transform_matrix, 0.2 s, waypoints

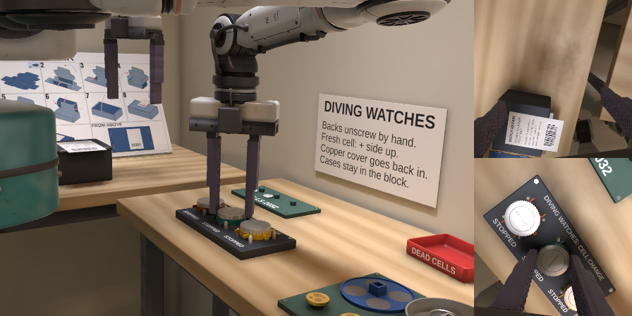R 403 -143 42, 0 0 -100, 46 -89 0, 44. L 526 234 180, 0 0 -100, 0 -100 0, 128. Base. Camera -191 -619 277, 77 61 -20, 62 -78 3
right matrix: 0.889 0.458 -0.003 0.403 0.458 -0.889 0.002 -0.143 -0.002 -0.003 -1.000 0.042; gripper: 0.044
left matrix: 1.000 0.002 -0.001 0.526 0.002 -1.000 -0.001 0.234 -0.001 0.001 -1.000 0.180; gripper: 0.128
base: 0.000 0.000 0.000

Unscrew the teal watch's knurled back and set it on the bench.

right matrix: 0.675 0.738 0.001 0.403 0.738 -0.675 -0.003 -0.143 -0.001 0.003 -1.000 0.041; gripper: 0.054
